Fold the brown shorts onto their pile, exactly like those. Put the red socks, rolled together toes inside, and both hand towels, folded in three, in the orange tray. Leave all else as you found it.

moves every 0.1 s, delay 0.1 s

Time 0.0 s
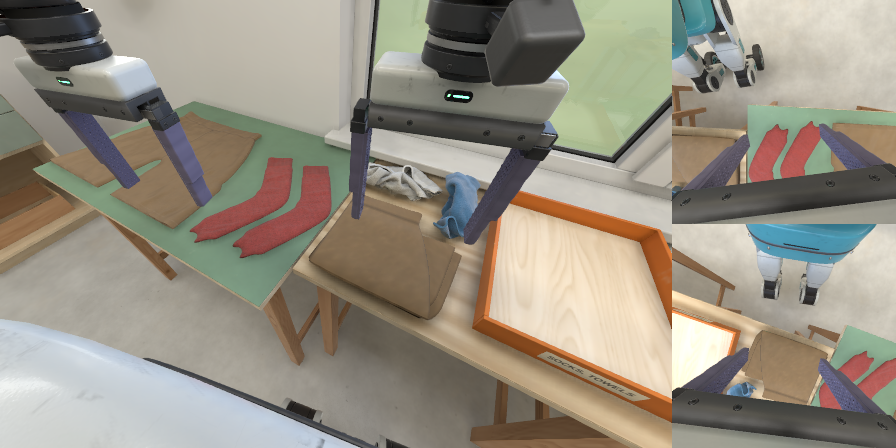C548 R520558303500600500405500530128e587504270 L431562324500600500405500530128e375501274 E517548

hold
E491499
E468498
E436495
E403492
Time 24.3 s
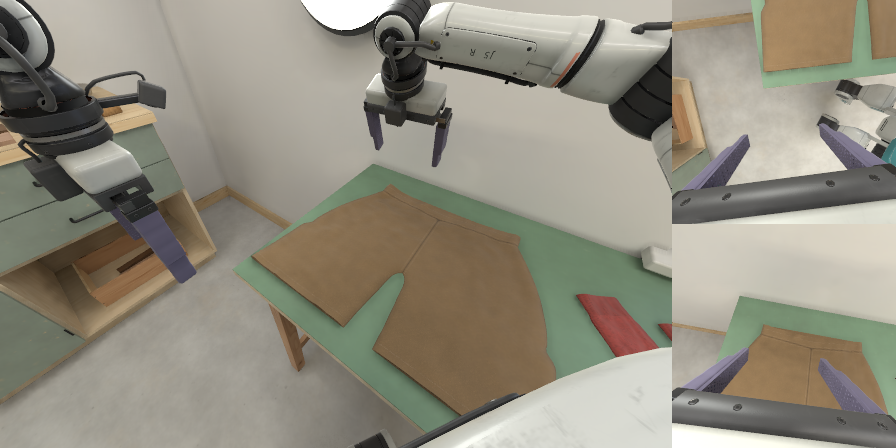C543 R537567382528588538581500442128e581516316 L431572311500600500581500441128e384521255 E480543

R501511521501501499466 L516506530500501500466
R501515525 L519510536
R501519529502500500479 L521515539501500500481
R502523528502500500500 L521520537501500500500
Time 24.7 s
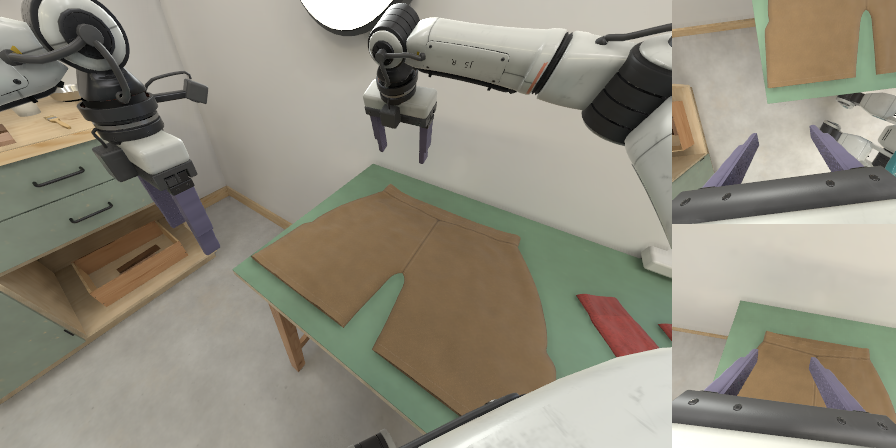C543 R538573393529588538580499441084e575520319 L439576326501600499580499441084e399523268 E480543

R503525526501501499483 L519522533501501500483
R503526524501501499500 L517524528
R503528521 L516526525
R503530519502500500497 L514530521
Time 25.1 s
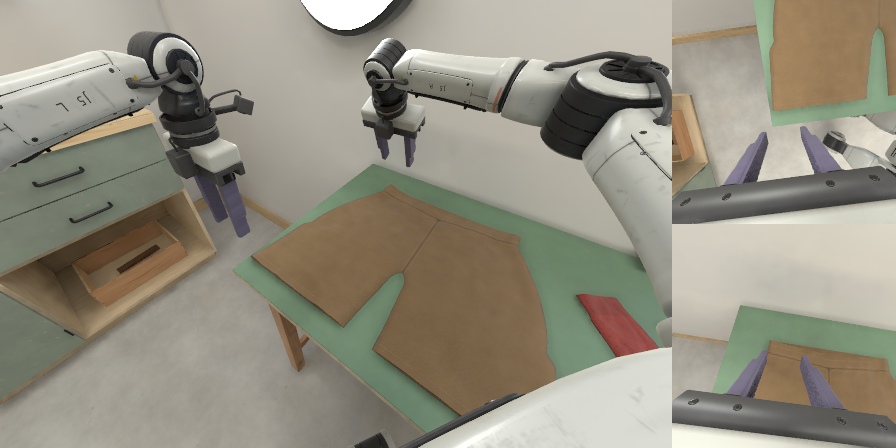C543 R539583403530587538580499440060e569525321 L446584339501600499580499440060e409526274 E480543

R503532517502500500496 L512533518501500501496
R503532513 L510534513
R503529510 L507531509
R502522507 L505525506
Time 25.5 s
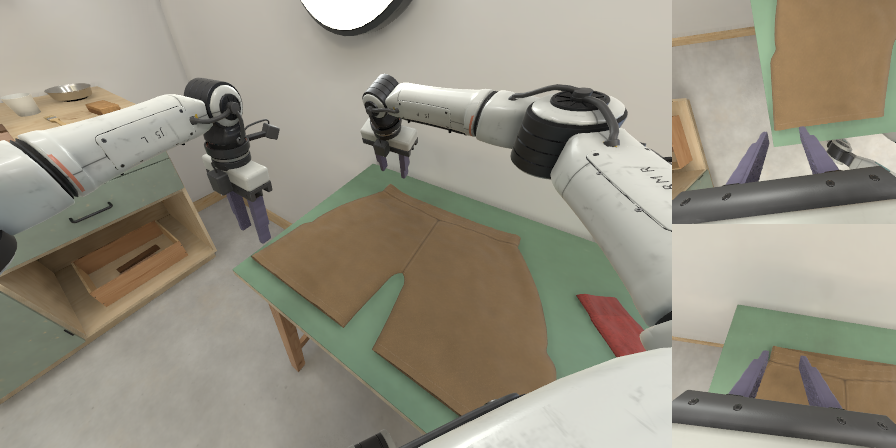C543 R541599410531587540579500439056e563534323 L452600347500600499580500440056e421535280 E480543

R501516505 L502519504
R501509502 L501510502
hold
hold
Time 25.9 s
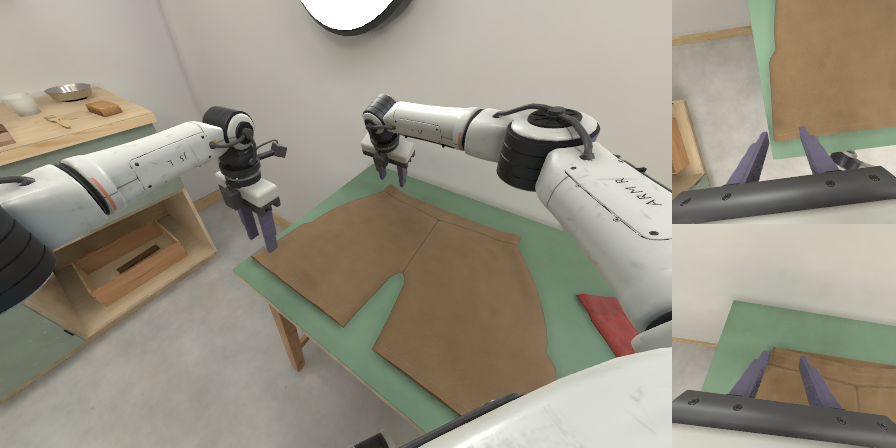C543 R541605412530586540580500439056e562537323 L453607348500600500580500440056e423538280 E480543

L500500500
R500500500
R500502501 L500503500
R500506501 L500505500
R500509501 L500508500
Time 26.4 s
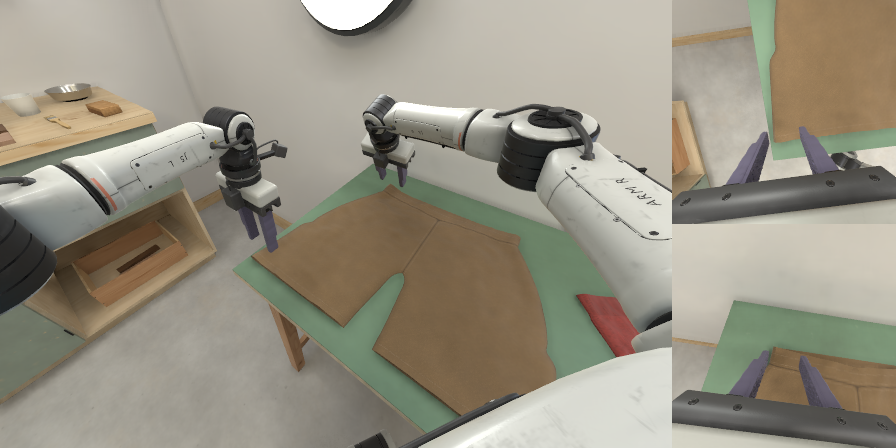C543 R541605412530586540580500439056e562537324 L453608349500600500580500440056e422539280 E480543

R500511502 L500510500
R500514502 L500513500
R500516502499500500500 L500514500
R501516502 L500513500
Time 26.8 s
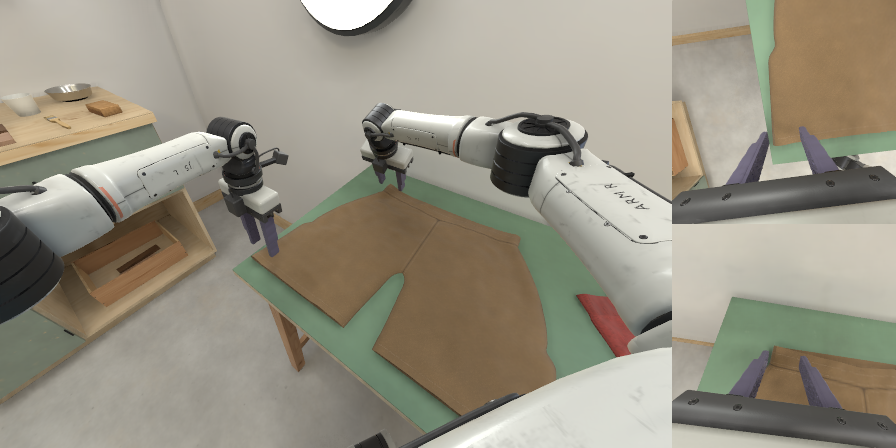C543 R541610413530586540580500440056e561539324 L453612349500600500580500440056e423540280 E480543

R500513502 L500511500
R500509502 L500509500
R501506501 L500507500500500499500
R500503501
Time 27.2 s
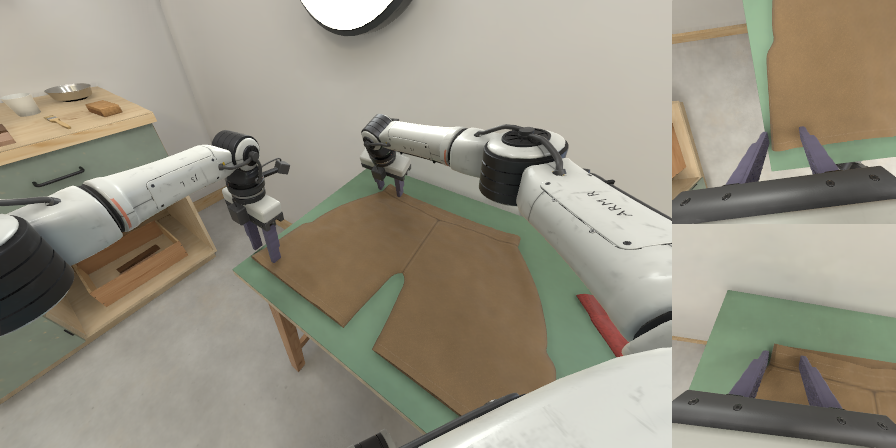C543 R541616414530587539580499439056e558543324 L453617349500600500580500440056e423544280 E480543

hold
hold
hold
R501501500 L500501500
hold
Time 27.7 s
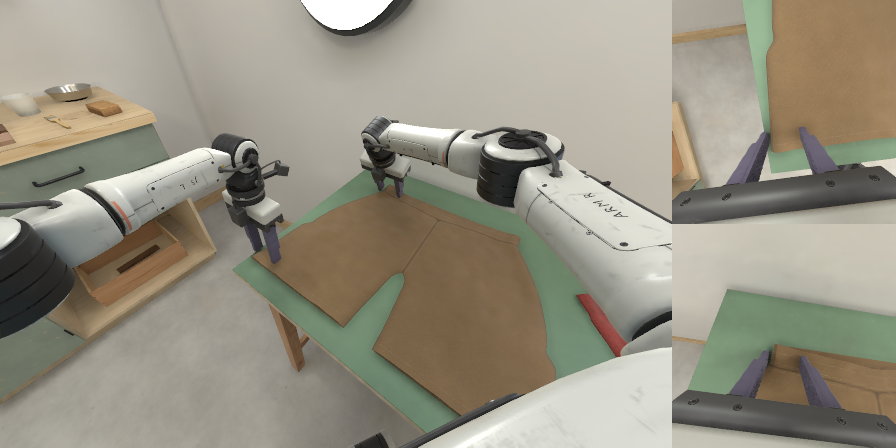C543 R541617414530587539580500439056e557543324 L453618349501600500580499440056e423544280 E480543

R501502501 L500502500
L500502500
R500502500 L500502500
L500502500
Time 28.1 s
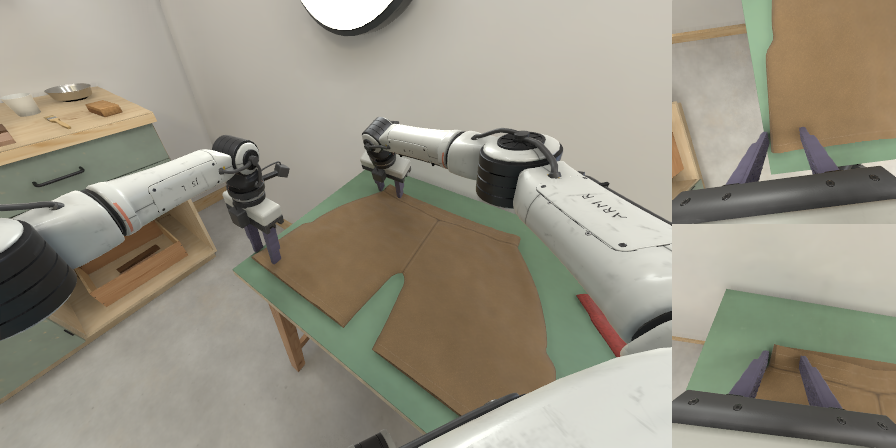C543 R542617414530587539580500439056e557544324 L453619349501600500580499440056e423544280 E480543

R501502501 L500502500
L500502500
R500502501500500500495 L500503500500500500495
R500503501
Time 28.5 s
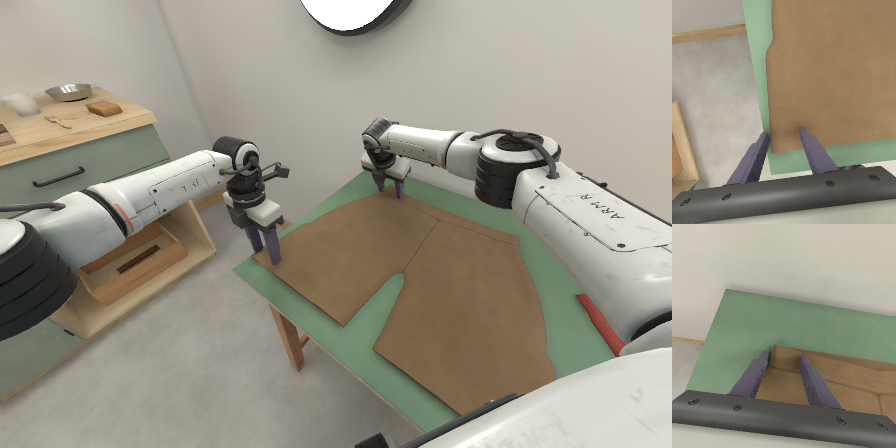C543 R542617415530587539580499439056e557544324 L453619349501600500580499440056e423544280 E480543

R501503501
hold
L499503500
hold
R501503501500500501494 L500504500500500501495
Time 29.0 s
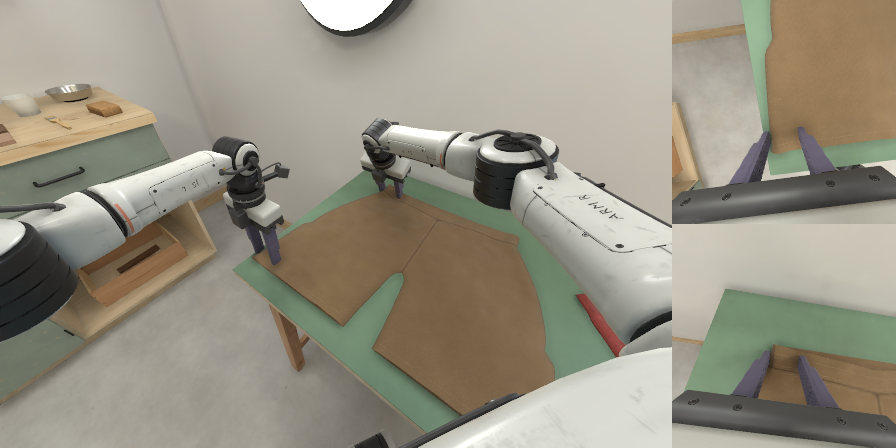C543 R542618415531587539579499439051e556544324 L454619349501600500580499440051e423544280 E480543

L500504499
R502503500501499500496 L501504499500500501495
R503503499 L502504498
R503504499500500500495 L502504498500501501495
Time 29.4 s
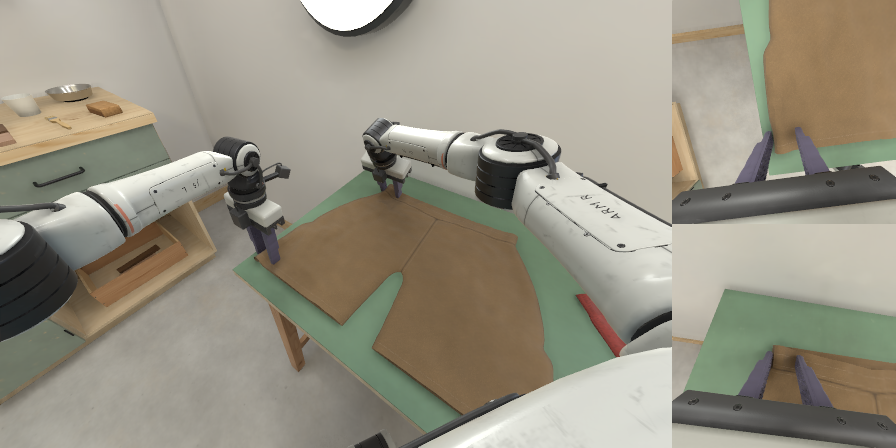C543 R542617415530587540580500440041e558544324 L454619348501600500580499440041e423544280 E480543

R504503499 L502505498
R504503499500500501495 L501505499500500500495
R504504498 L502504498
R504504499499500500495 L502504498500500500496
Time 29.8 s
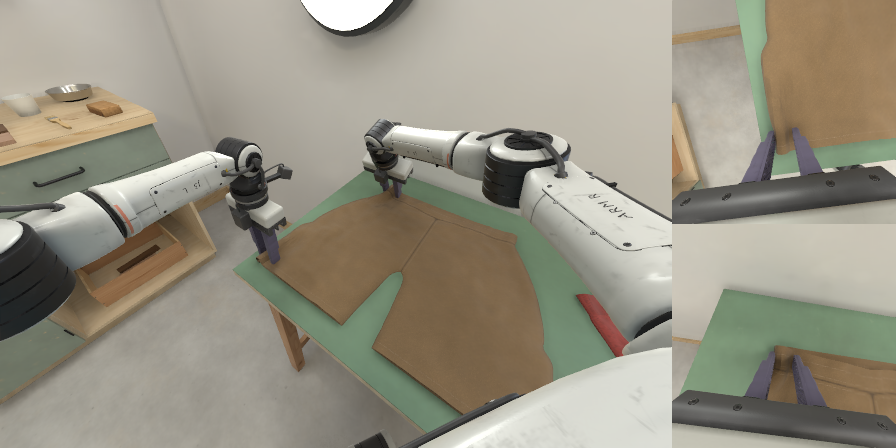C543 R543617414530587540580500440031e560544324 L455619348501600500580499439031e423544280 E480543

R504503499 L502504498
R504503499500500500495 L502505498500500501495
R505504498 L503505497
R504504499500501500496 L503504497500500500495
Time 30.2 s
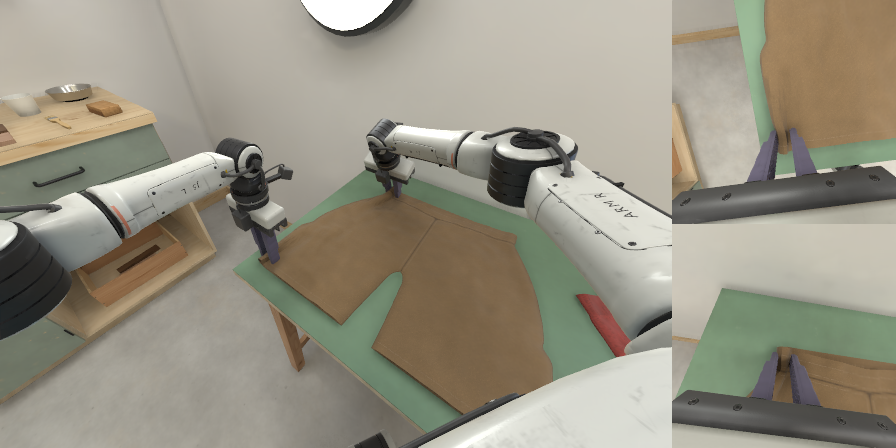C543 R544617413530587540580500440021e562543324 L456619347501600500580500440022e422544280 E480543

R504504499
R504504499499500499495 L502505498499500500494
R505504498 L503505498
R505504499500500500495 L503504497500500500493
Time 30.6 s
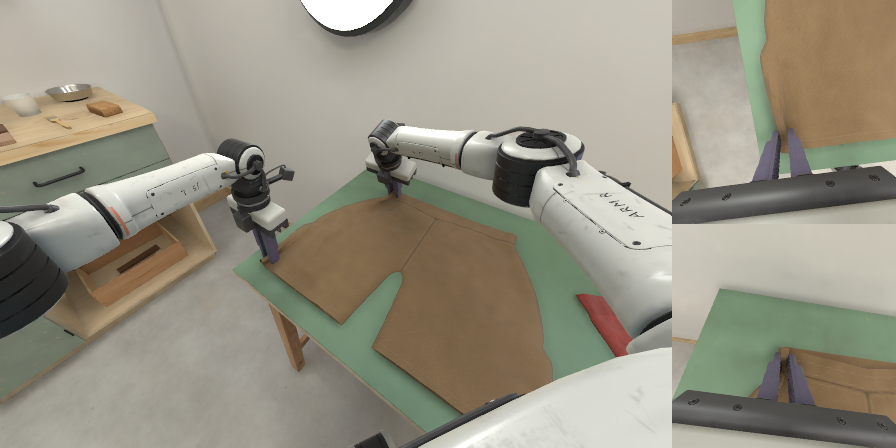C543 R545617413530587540580500440013e563543324 L456619346501600501580500440014e421544280 E480543

R505504498 L504504497
R505504498 L503505498499501500494
R505504498 L504505497499501500494
R505504498 L504505497499500500495
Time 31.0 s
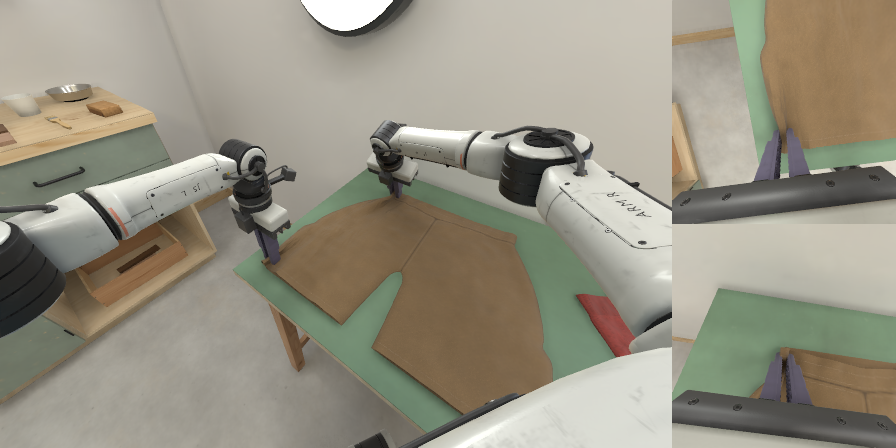C543 R546617412530587540580501440008e565543323 L457619346501600501580500440011e421544280 E480543

R504505499
hold
hold
L501504499
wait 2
R503502499 L502500499
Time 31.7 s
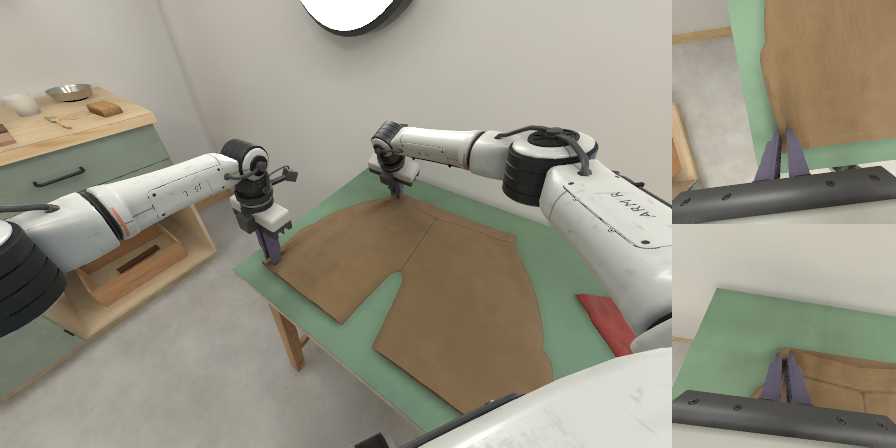C543 R546617412530587540580501440008e566543323 L458619345500600500580500440011e421544280 E480543

R503499499 L503495498
R503495498 L504488497
R503490498 L505481496
R504486497 L506475495
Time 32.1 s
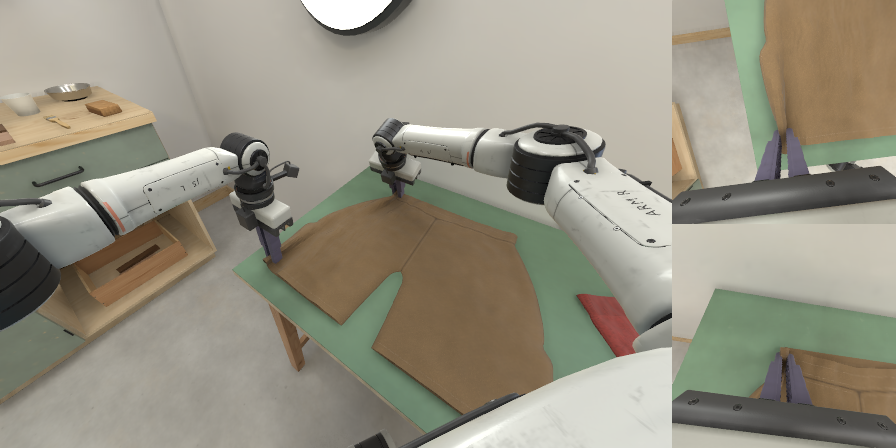C543 R547615410530587540580500440008e568541323 L460614344501600500580500440010e420541280 E480543

R505485497499500499500 L508472494
R505484496 L509472493
R506485495500500500500 L510472492499500501500
R507485496 L511472491
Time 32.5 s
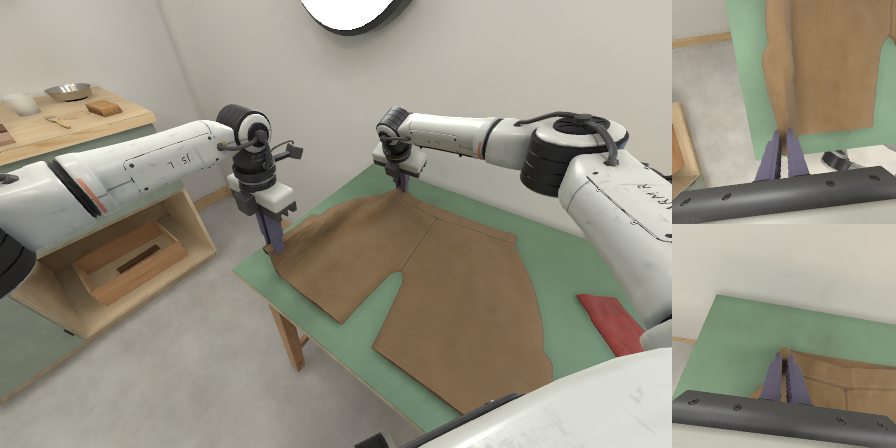C543 R549609409531587539580499440008e571538322 L463603341500600500580500440010e420536279 E480543

R507486495 L512473491
R508486494501500501500 L512475490
R508485494502500503500 L514475490
R509486494502500503500 L515475488
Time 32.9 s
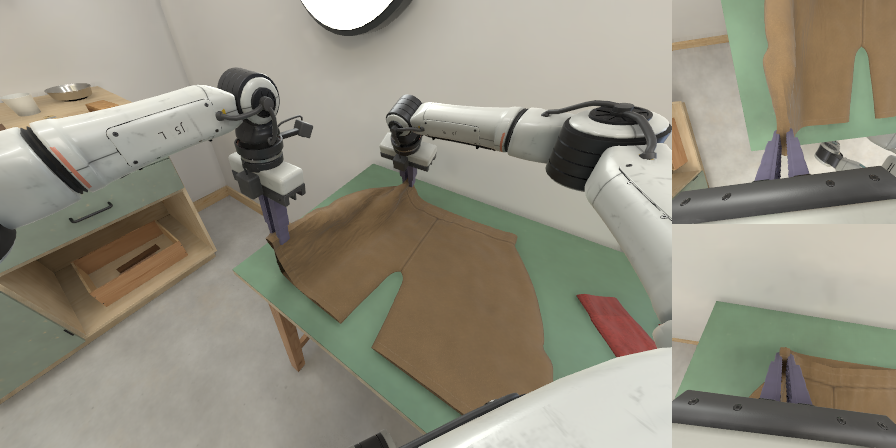C543 R553602406528587541580502440008e580534320 L469589336500600500580500440010e421528279 E480543

R510486493502500502500 L516476488
R510487493502500502500 L516477487
R511487493502500503500 L518478487
R511489492502500503500 L518480486
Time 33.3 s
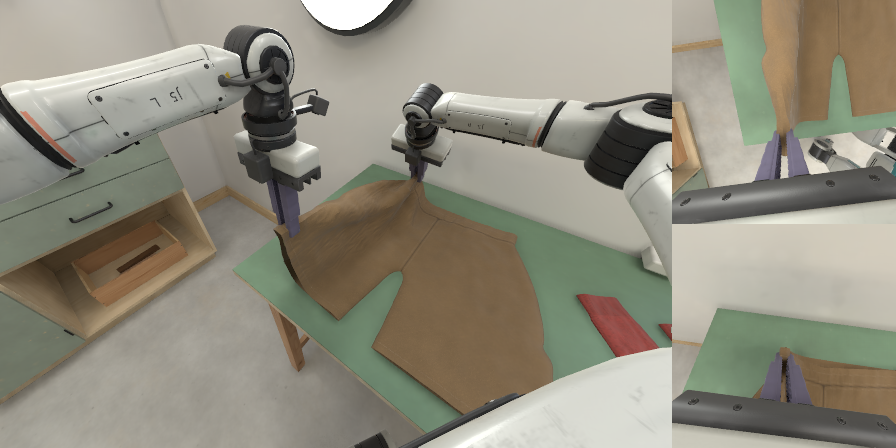C543 R557597403525586543580507440008e586532317 L476580331500600500580500440010e423524279 E480543

R511489492502500503500 L518481486
R511490492502500503500 L518481486
R511491492502501503500 L519482485
R511491492502501504500 L520483484
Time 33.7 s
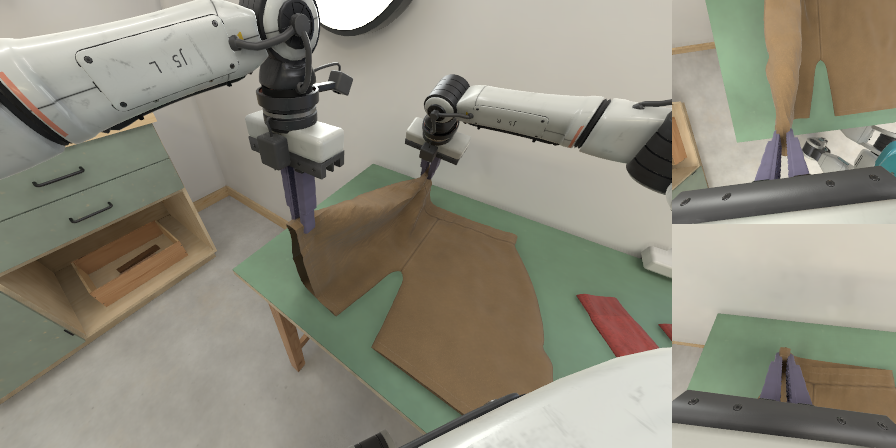C543 R562592400521586546579513440008e595531312 L484572325500600500580500440010e427519279 E480543

R511491491503500504500 L520485484
R512493491503500504500 L522485484
R512494491503500504500 L522486483e511482495
R510494492502500503500 L519489485e511482495
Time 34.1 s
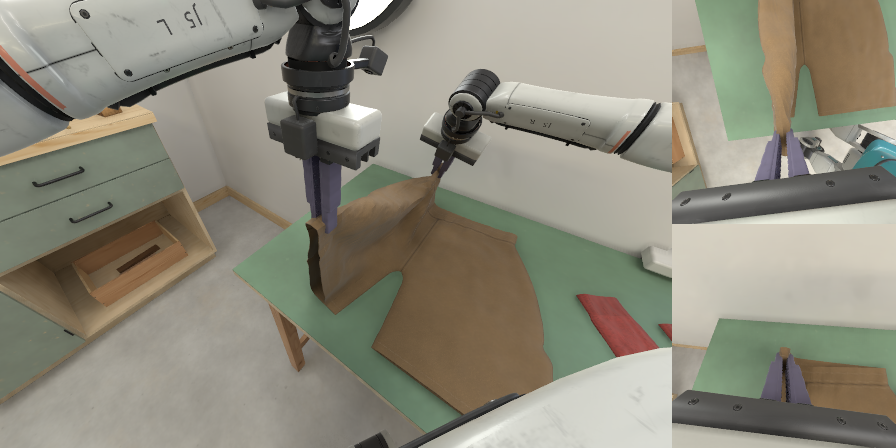C543 R567588396516585550578520441007e604531306 L493565318500600500580500440010e432515278 E480543

R509495494502500502500 L516491487
R507497496501500502500 L512494490
R505498496501500502500 L509495493
L505497496
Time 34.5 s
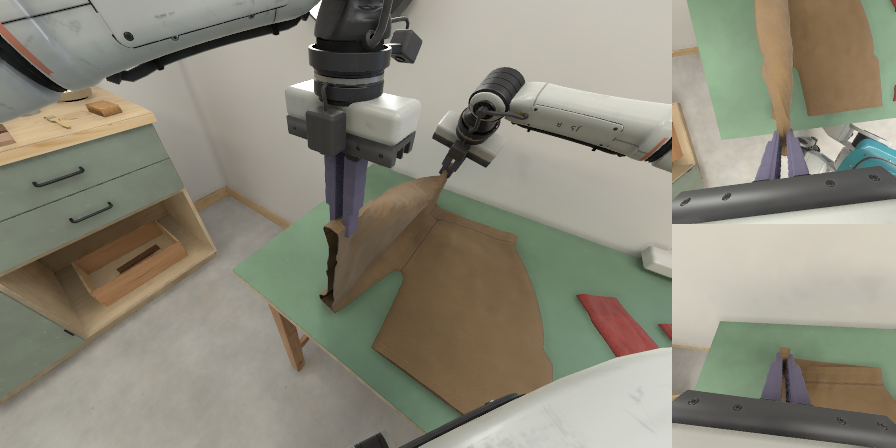C543 R571586393513584553577525441007e610532300 L500561312500600500580500440010e436509277 E480543

R501500500
hold
hold
hold
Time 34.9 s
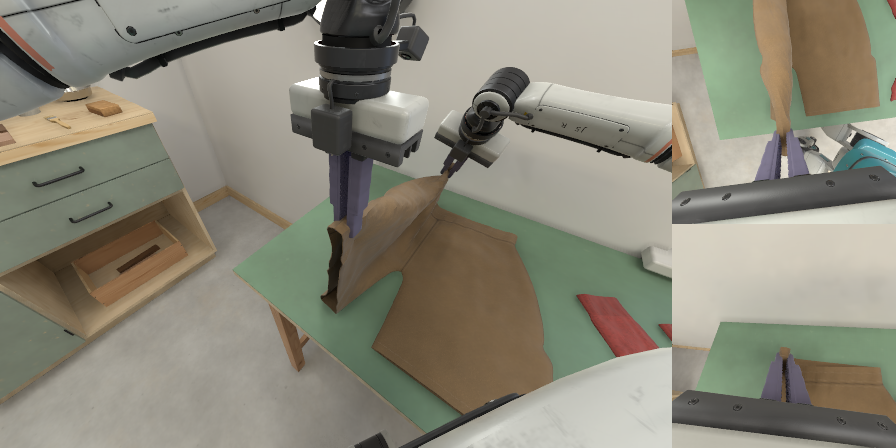C543 R571586393512584553577525441007e611532300 L500561312500600499580500440010e437509277 E480543

hold
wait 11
R499500500
R498500501 L499500500 B500500498
R497500501500499500500 L498500500 B500500495
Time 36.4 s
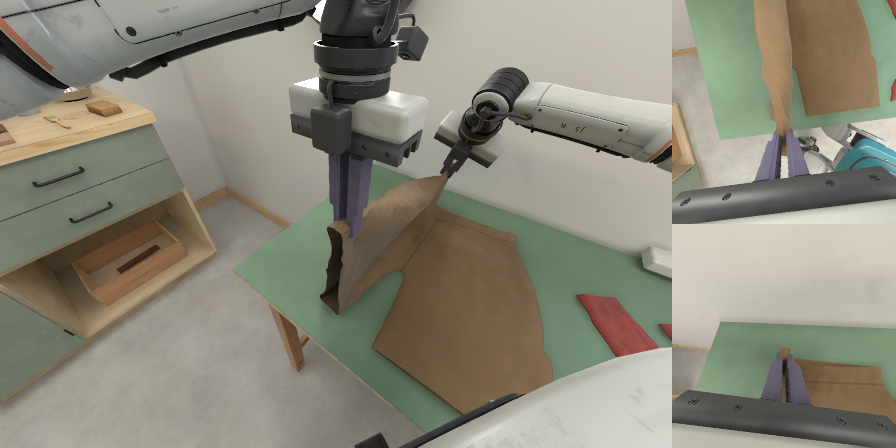C543 R570586393513584553577525441007e610532300 L500561312500600499580500440010e436509277 E480543

R497500501 L498500500 B500500493
R495500502500499500500 L497500500500499500500 B500500492
R491500504 L496500500500498500500 B500500490
R489499504500498500500 L494500500 B500500488
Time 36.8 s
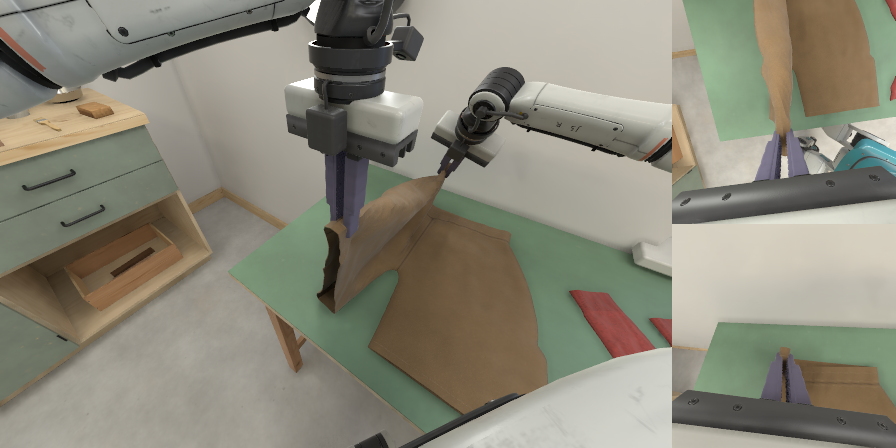C543 R569586394512584553578525442007e609532301 L499561312500600500580500441010e435509276 E480543

R488499504 L493500499500498500500 B500500487
R485500505501498500500 L492500499500497500500 B500500486
R482500506501497500500 L491500499500497500500 B500500484
R482500507500497500500 L490500499500497500500 B500500482
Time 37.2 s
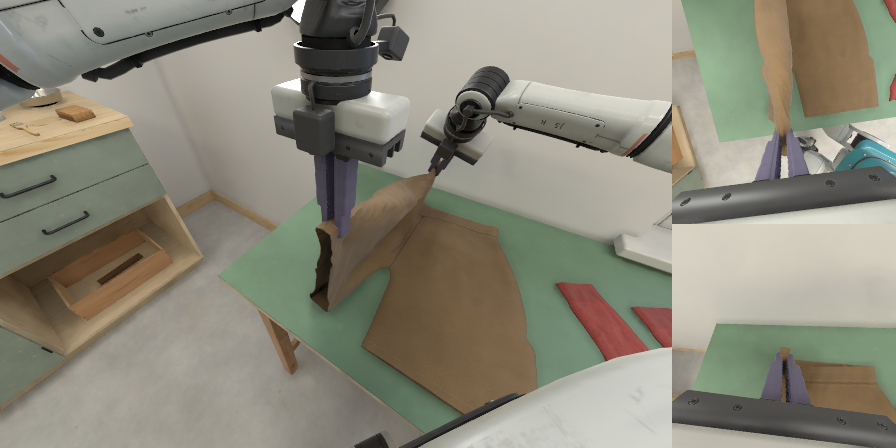C543 R562586396510584553580525445007e606532304 L496561312500600500583500444010e432509276 E480543

R480500506500497500500e487494510 L489499499500497500500 B500500481
R477500506500496500500 L488500499500497500500 B500500480
R476499507500496500500 L486500498500496500500 B500500479
R474500507500496500500 L486500498500496500500 B500500478
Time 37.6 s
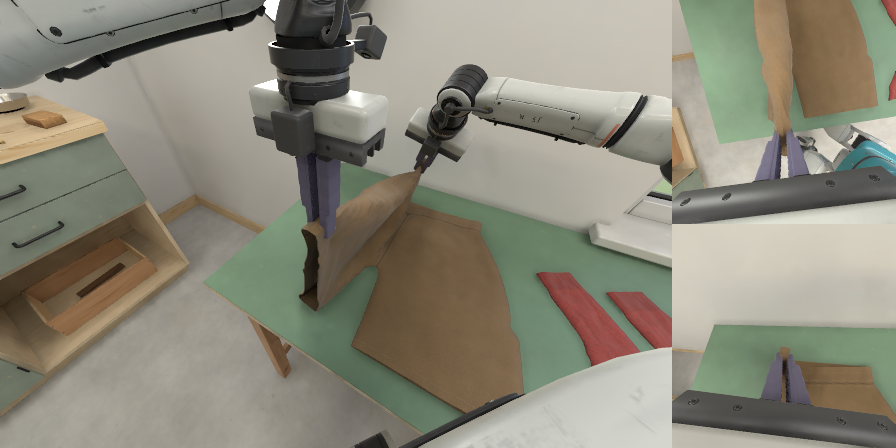C543 R551586399507584554583525450007e599530309 L490561311500600500586500448010e426509275 E480543

R472500507501496500500 L486500498499496500500 B500500478
R471500507501495500500 L485500497499496500500 B500500477
R471500506500495500500 L484499497500495500500 B500500477
R470500505500495500500 L484499497500495500500 B500500477
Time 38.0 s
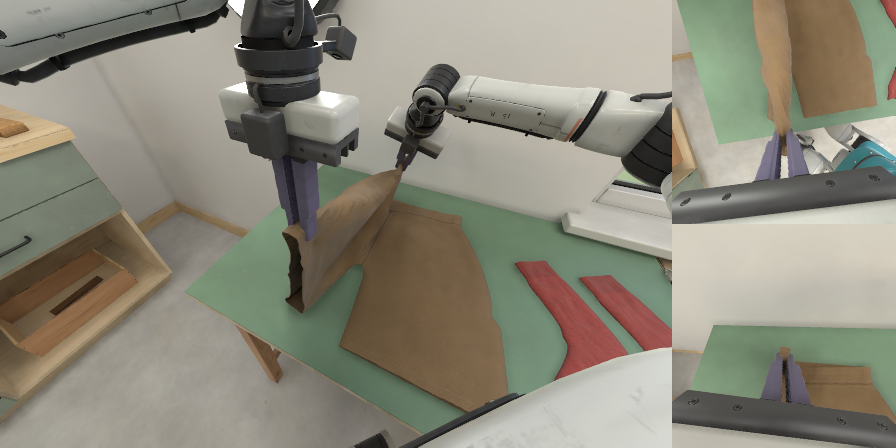C543 R540586402504584554586525455007e593530314 L484561310500600499588500453010e421509273 E480543

R468500505500495500500 L484500497500495500500 B500500476
R469500505500496500500 L484500496500496501500 B500500476
R469499505501496500500 L485500496500496501500 B500500477
R468499504501495500500 L484500496500495500500 B500500477
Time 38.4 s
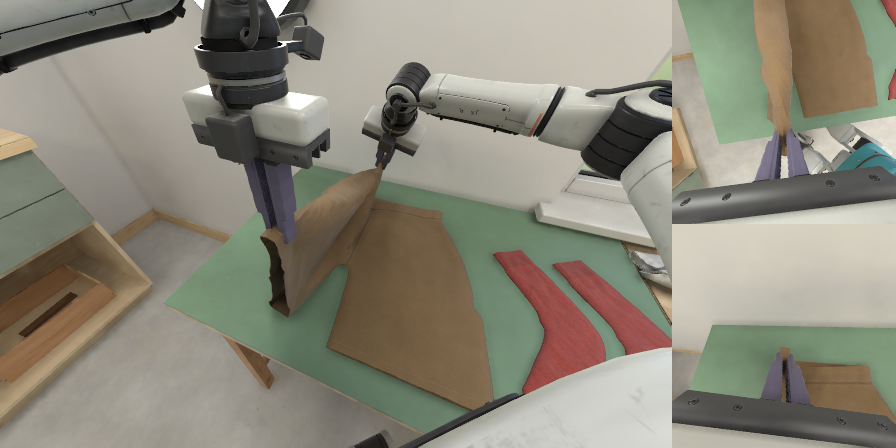C543 R525586404500584554589525462007e582530318 L476561309500600500592500461010e413509271 E480543

R468500503500495500500 L484500495500495500500 B500500477
R469500502500495501500 L485500495499495500500 B500500478
R470500502500495501500e480497505 L485499495499495500500 B500500479
R471500502500495500500 L486500494500496500500 B500500480
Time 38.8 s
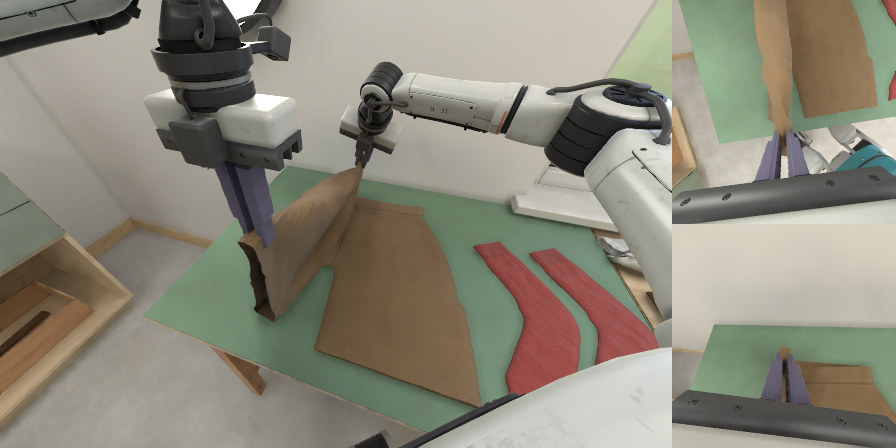C543 R512586405495584554591525468007e574530321 L470561307500600499594500467010e408509268 E480543

R471499501501496500500 L486500494500496500500 B500500481
R472500500501496500500 L487500495500496500500 B500500483
R474499500500496500500 L488500495500496500500 B500500484
R476499499500496500500 L489500495500497500500 B500500485
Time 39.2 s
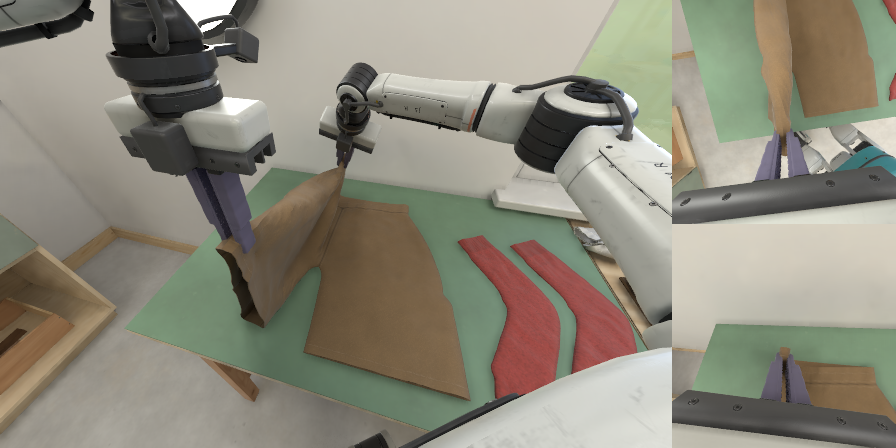C543 R500586405492584554593525474007e565529323 L464561305500600500596500473010e402510265 E480543

R478500499500497500500 L490499495500497500500 B500500486
R480501499500497500500 L491499496500497500500 B500500488
R482500499501497500500 L491500496500497500500 B500500490
R484500499501498500500 L492500496500497500500 B500500492
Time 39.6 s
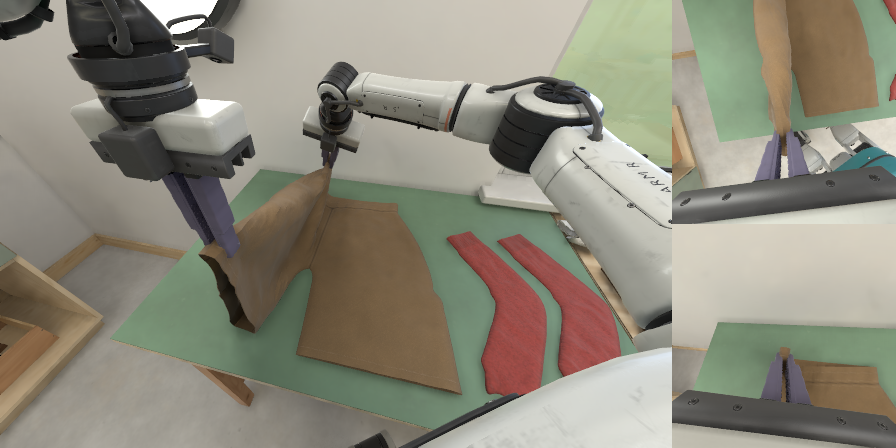C543 R490587405490584553594525479007e557530323 L460561303500600500597500478010e398510263 E480543

R486500499500498500500 L493500497 B500500494
R489500499500498500500 L495500497499499500500 B500500495
R491499499 L496500498499499500500
R493499500500499500500 L497500498500499500500
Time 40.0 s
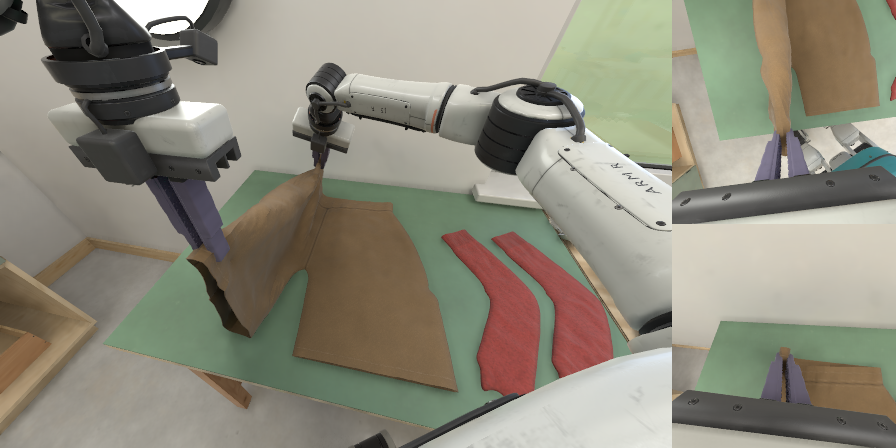C543 R484586404488584553595525482007e552530323 L457561301500600499598500481010e396511261 E480543

R494499500 L497500498500499500500
R496500500
R499500500
hold
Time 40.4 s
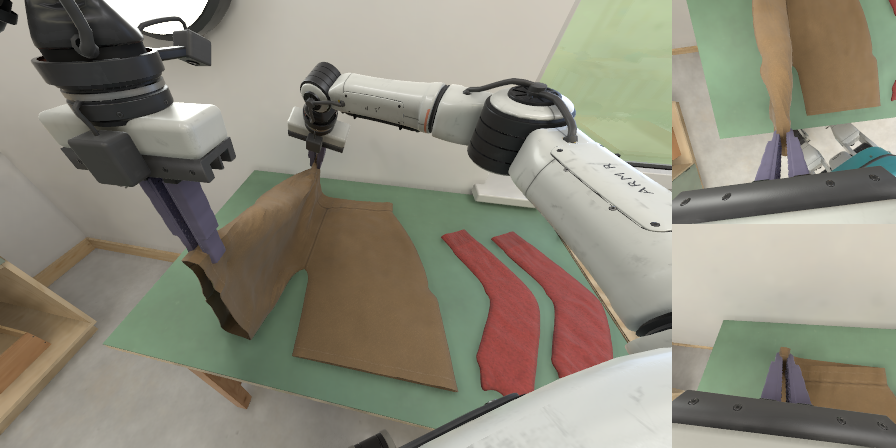C543 R482586404488584553595525482007e550530323 L456561301500600499598500482010e395511261 E480543

hold
R500500500
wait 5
R502497500 L503495500
R504493499500500501500 L506490499
R506490499501500502500 L509485499e508486499
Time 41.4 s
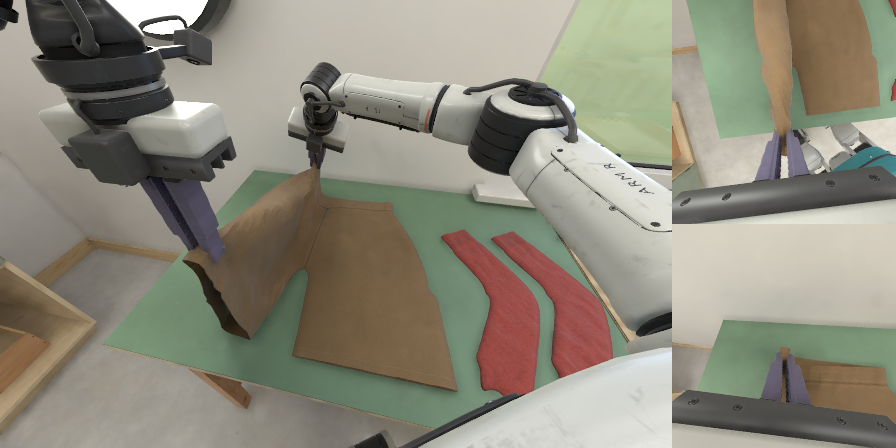C543 R483586404488584553595525482007e552530323 L457559301500600499598499482010e396509261 E480543

R508489499501501503500 L512483499e512479497
R510489499501501503500 L516483498501501500500e515481500
R513490498501501503500 L521485497
R515493497501500504500 L524490496
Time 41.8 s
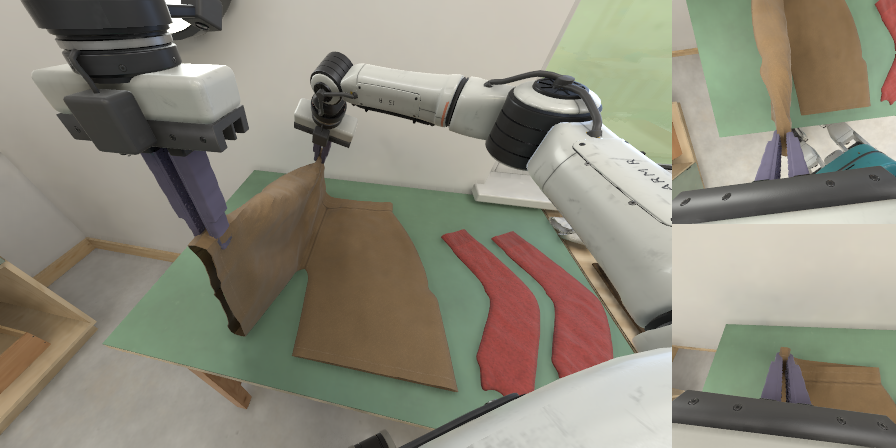C543 R487581404485583554594529482007e559528323 L463552300500600500598500481010e402502261 E480543

R516497497500500505500 L526496494
R517499497500500504500 L528498494
R517499497501500504500 L529499494
R517500497501500504500 L528501494
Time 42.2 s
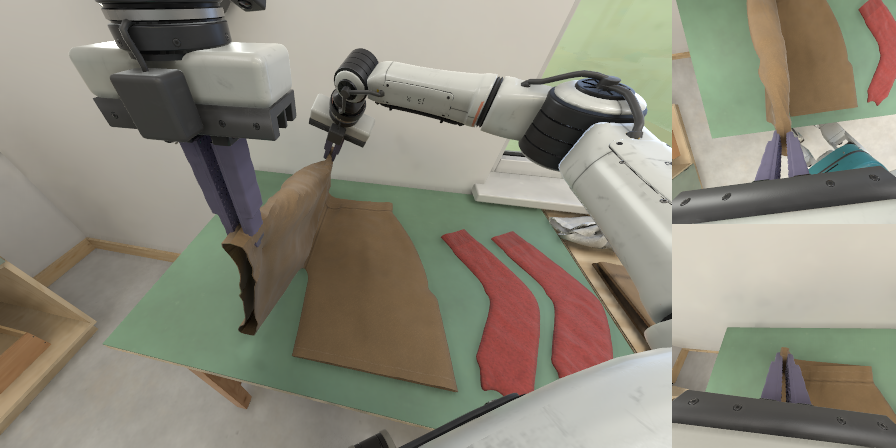C543 R493580402480581555592535482006e568529322 L473551298500600500598500481010e409500264 E480543

R516503497500500503500 L528504494
R515505497500500503500 L527509495
R515507497501500503500 L526513495
R515509498501500503500 L525515495
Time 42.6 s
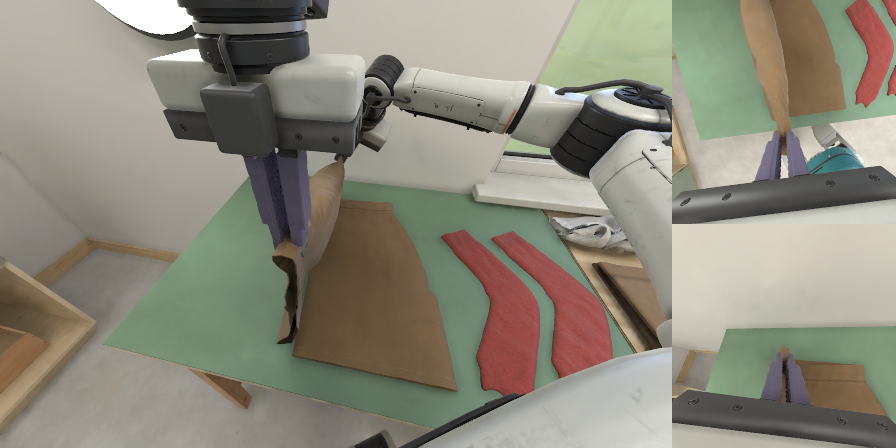C543 R500580401476579556590540482006e578531320 L486553296500600500598500481010e418498267 E480543

R513510498500500503500 L524516495
R512509498500500503500 L523517495
R512509497501500503500 L522517495
R512510498501500503500 L521518495
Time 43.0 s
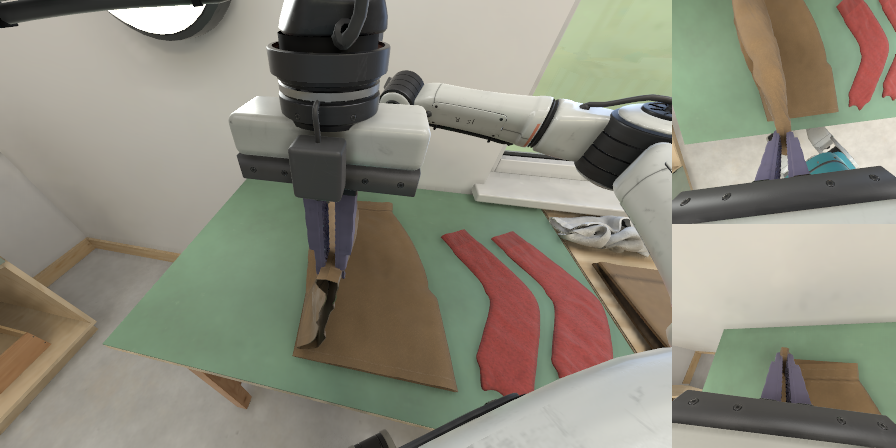C543 R506585400472578556588544483006e586534317 L497560293500600500598500481010e425500270 E480543

R511510498500500503500 L520519496
R509510498500500503500 L517519497
R507508498 L514516497
R506506499500500501500 L510512498
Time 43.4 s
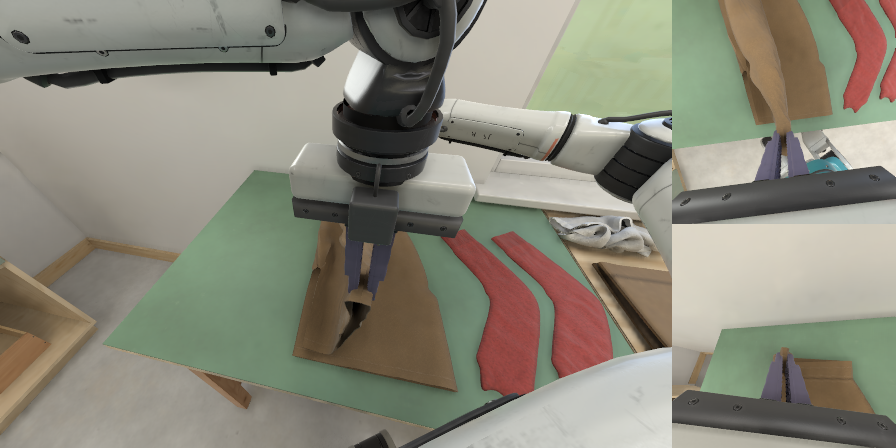C543 R512589399468576557586549483006e592537314 L506569291500600500598500481010e434503274 E480543

R504505499500500501500 L506509499
R502503500 L503505499
hold
hold
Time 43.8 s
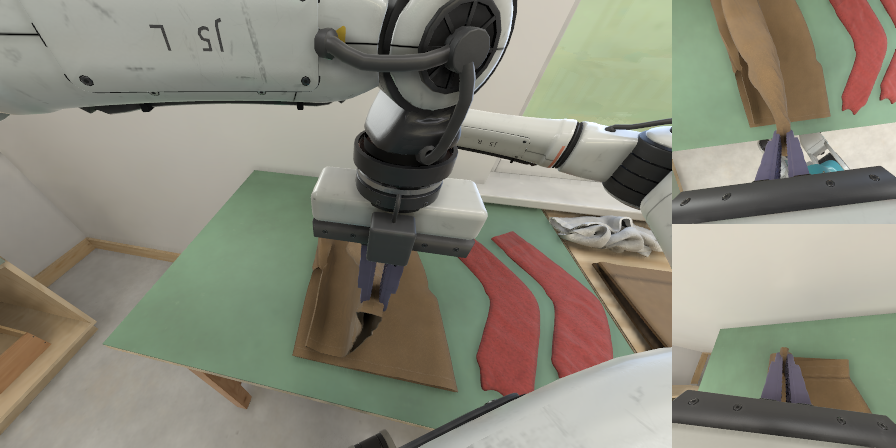C543 R513591399467575557585550483006e594538313 L508572291500600500598500481010e435504274 E480543

hold
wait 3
R499500500501500501500
R498500500 B500500498
R498500500 L499500500 B500500496
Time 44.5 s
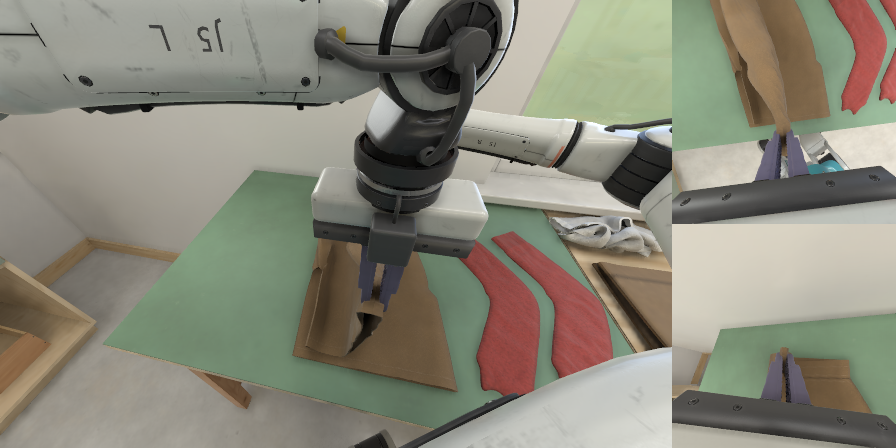C543 R513591399467575557585550483006e594538313 L508572291500600500598500481010e435504274 E480543

R497499501500499500500 L498500500500499500500 B500500494
R495500501 L498500500 B500500492
R493500500500499500500 L497500500500499500500 B500500491
R491500500500499500500 L496500500500498501500 B500500489
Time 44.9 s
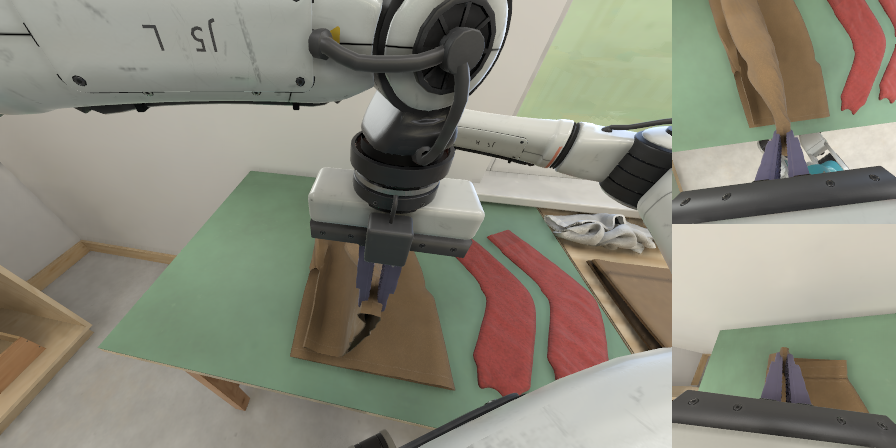C543 R511591399466575557585550484006e593538314 L508572291500600500598500482010e434504274 E480543

R488500501500498500500 L495499500 B500500488
R486500501500498500500 L495499500500498500500 B500500486
R485500500500498500500 L494500500 B500500484
R483500500500497500500e490496504 L493500500500497500500 B500500483
